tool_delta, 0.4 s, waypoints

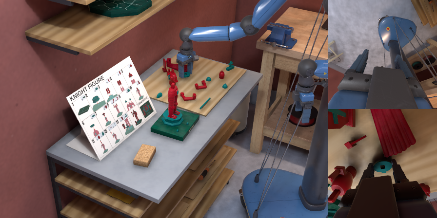R 122 1280 2185, 0 100 0, 74 0 67, 52. L 590 1160 1645, 7 100 0, -8 1 100, 78. Base. Camera 2170, 0 57 82, 100 -1 0

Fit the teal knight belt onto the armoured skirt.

R458461451500500495490 L500500500 B500500500
